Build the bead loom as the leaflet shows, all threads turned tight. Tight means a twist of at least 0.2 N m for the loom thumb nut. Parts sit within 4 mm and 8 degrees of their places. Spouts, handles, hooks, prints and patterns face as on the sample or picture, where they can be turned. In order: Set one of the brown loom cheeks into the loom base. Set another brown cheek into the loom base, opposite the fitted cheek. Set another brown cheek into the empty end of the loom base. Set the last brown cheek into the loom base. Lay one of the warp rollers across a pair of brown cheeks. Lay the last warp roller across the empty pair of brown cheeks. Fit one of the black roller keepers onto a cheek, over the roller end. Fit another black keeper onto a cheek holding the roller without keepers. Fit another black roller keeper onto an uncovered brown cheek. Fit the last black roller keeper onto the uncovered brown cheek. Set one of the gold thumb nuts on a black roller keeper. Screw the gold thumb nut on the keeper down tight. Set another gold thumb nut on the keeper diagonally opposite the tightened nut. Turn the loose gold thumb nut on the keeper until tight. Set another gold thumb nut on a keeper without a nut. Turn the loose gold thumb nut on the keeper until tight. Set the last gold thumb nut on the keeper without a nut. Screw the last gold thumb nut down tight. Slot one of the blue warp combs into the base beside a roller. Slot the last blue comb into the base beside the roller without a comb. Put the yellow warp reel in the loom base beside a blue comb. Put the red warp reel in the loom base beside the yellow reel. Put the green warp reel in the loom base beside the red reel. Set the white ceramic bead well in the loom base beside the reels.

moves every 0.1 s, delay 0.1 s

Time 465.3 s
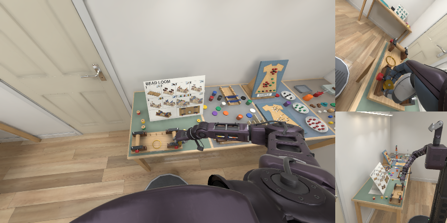C555 R517664306500600500402500520016t510525604i521553604m505554604r492535547l482535543e592587280 E492555

R499502500500517500500
R499503500500517500500
R499503500500517500500t510529487i496487495r500501500
R499502501500517499500
R499502501500517499500
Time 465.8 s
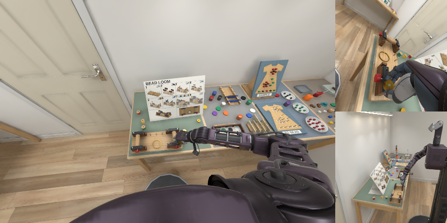C555 R517664306500600500411500546017t510525604i521553604m505555604r492536547l482535543e593593272 E492555

R499503501500515500500
R500503501500511500500
R500502501500508500500
R500503501500506499500
R500503501500506499500
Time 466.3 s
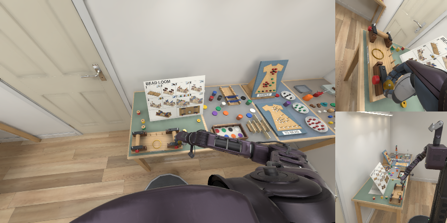C555 R517664306500600499422500562017t510524604i520554604m505555604r492536547l482535543e592597267 E492555

R500502501500506500500t511529487
R500502501500506500500
R500503501500505500500
R500503501500505499500
R500502501500504499500
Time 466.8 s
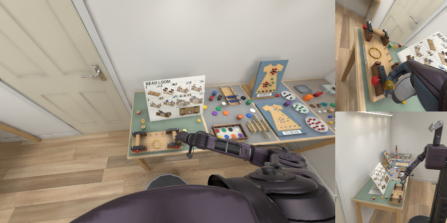C555 R517664306499600500427500568017t510524604i520554604m505555604r492536547l482535543e592598265 E492555

R500502501500504499500
R500503501500504500500
R500503501500504500500t512530486
R500502501500504500500
R499502501500504499500
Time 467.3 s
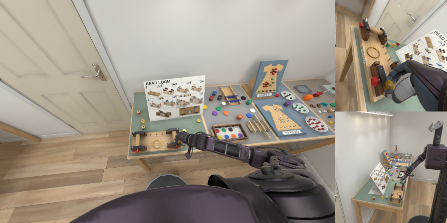C555 R517664306499600500431500572017t511524604i520554605m505555604r492536547l482535543e591600263 E492555

R499503501500504499500
R500502501500505500500
R500502501500505500500
hold
hold
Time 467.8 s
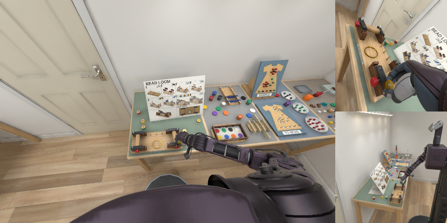C555 R517664306499600500435500576017t512524604i520554604m505554604r492536547l482535543e591601262 E492555

R500501501500496499500t508523491i498489496m499489496
R500500501500490499500t503508498i499496499m500496499
R500499501500488500500t500499500i500501500m500501500
R500499501500489500500t499497500i500503500m501503500
R499499500500493500500t499495500i500505500m500505500
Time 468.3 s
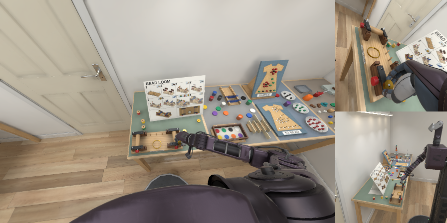C555 R517664306500600500426500568020t513522604i520555605m505556605r492536547l482535543e592598265 E492555

R499498500t500490500i500510500m500510500r500498502l501498502
R499494500t500492500m500507500r500499502l500499502
R500491501t500496500i500504500r500498505l500499505
R504488506500502500500r500500504l500499504
R510486514500504500500r500499503l500500502
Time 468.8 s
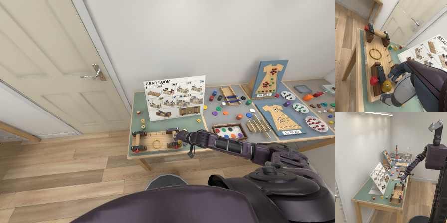C555 R517661307500600500424500565038t512514604i520565605m505565605r492534551l482534547e593595266 E492555

R520488525500507500500r500500502l500500501
R527493534500510500500r500500502l500500501
R533497541500512500500r500500502
R535499543500513500500l500500501
R536499544500514499500r500500501
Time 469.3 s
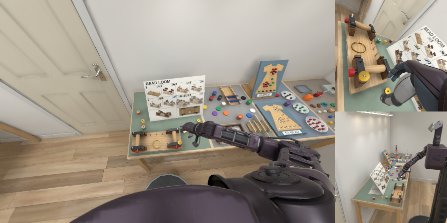C555 R529657322500600500434500575038t512514604i520565605m505565605r492534554l482533549e597589269 E492555

R536499545500514499500l501500501
R536500545500513500500e498492514
R536500545500513500500e496493515
R534502543501513499500e493497515
R530505538501512499500
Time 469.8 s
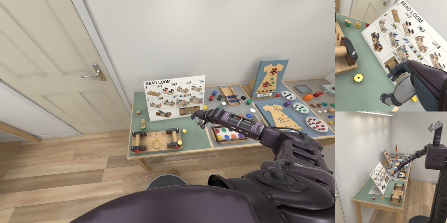C555 R548657344500600499454501589038t512514604i520564605m505565605r492534555l482533550e595586276 E492555

R523513529501509499500
R516521520500506500500
R508528509500503500500
R503529503
R500524499
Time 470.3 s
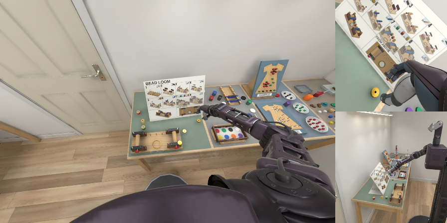C555 R557667355499600499464501593038t512514604i520564605m505565605r492534555l482533550e588590281 E492555

R499515499
R498507499
R499502499
R499500499
hold
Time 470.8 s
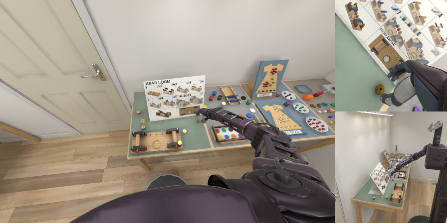C555 R557673355500600499464500593038t512514604i520564605m505565605r492534555l482533550e585593282 E492555

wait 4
R499498499
hold
R499499499
hold
hold
R498502499
R498506499
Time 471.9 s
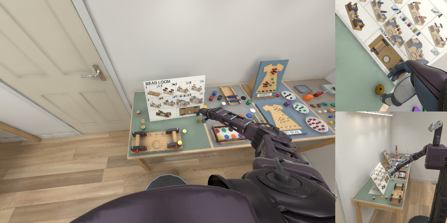C555 R557673355500600499464500593038t512514604i520564605m505565605r492534555l482533550e585593282 E492555

R499513498
R499517498
R499518499
R499515499
R499510500
